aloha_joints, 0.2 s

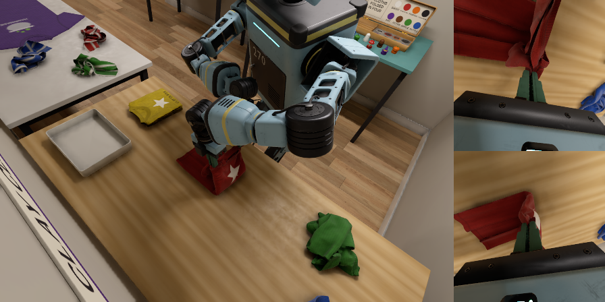R joints 80 -11 -84 97 -122 89 83, 291 196 163, 7 27 -96, -36 91 23, 3. L joints 118 40 -121 108 97 -78 -94, 415 242 160, -15 18 -97, -36 91 22, 4. Torso joints 483. Base. Camera 644 679 844, -34 -53 -78, -90 43 10
[2.066, 0.694, -2.113, 1.882, 1.684, -1.370, -1.645, 0.03, 1.396, -0.186, -1.472, 1.698, -2.131, 1.545, 1.441, 0.03, 0.483, 0.000, 0.000, 0.000]

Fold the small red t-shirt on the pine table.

[2.023, 0.613, -2.111, 1.814, 1.686, -1.378, -1.625, 0.05, 1.363, -0.107, -1.477, 1.747, -2.146, 1.494, 1.418, 0.00, 0.483, 0.000, 0.000, 0.000]
